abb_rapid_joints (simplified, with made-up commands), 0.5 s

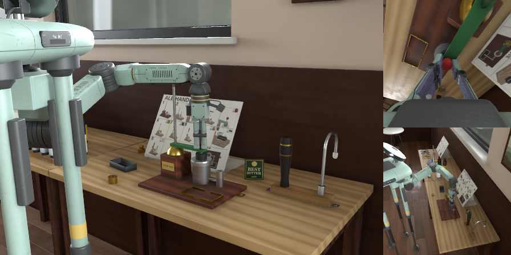R joints 2 108 86 98 72 91 -13, 528 -407 158, 1 -1 -100, 100 2 1, 20. Torso joints 609. Base. Camera -782 -620 522, 96 18 -23, 18 -98 -2
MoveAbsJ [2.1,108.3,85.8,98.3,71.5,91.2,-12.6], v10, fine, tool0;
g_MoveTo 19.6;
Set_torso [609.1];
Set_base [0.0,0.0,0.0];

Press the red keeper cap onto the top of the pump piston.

MoveAbsJ [2.1,108.2,85.9,98.1,71.3,91.3,-12.4], v10, fine, tool0;
g_MoveTo 10.0;
Set_base [-0.2,-0.1,0.0];
